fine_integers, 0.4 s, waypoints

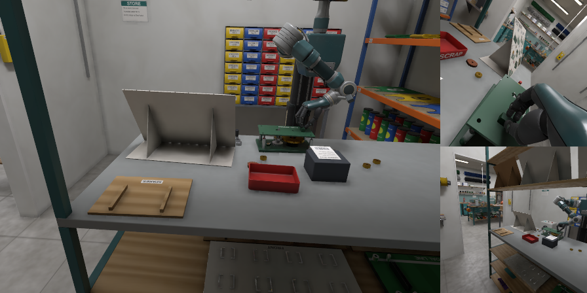R 479 -179 107, 2 -30 -95, -4 -95 30, 5, tips 17 38 124, 22 58 125, 4 59 124, -10 43 56, -22 42 51. Base. Camera 1533 -608 455, -92 6 -39, 5 100 2
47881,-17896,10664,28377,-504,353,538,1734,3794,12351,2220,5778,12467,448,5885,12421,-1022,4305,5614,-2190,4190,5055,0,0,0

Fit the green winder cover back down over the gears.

47846,-18072,10047,29926,-1142,243,0,1895,6389,11152,2144,4491,11945,550,4649,11817,-1056,4252,5582,-2153,4189,5047,-8,-14,-4
